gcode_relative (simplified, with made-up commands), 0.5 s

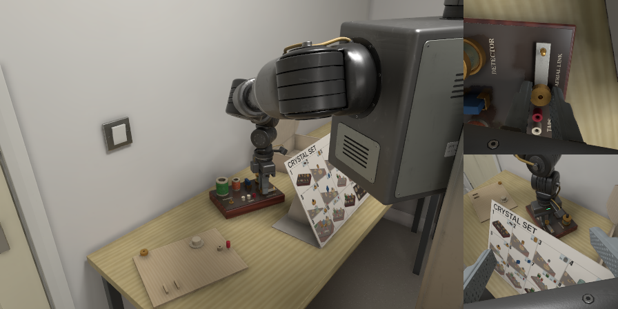R 492 -161 401, 25 80 -54, 97 -21 14, 110. L 602 127 64, 0 0 -100, -100 1 0, 22. Base. Camera -420 532 709, 87 -25 -42, -29 -96 -3

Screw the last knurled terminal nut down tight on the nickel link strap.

T2 G91 G1 X0.3 Y0.3 Z2.7 A0.0 B0.0 C0.0 S34.7
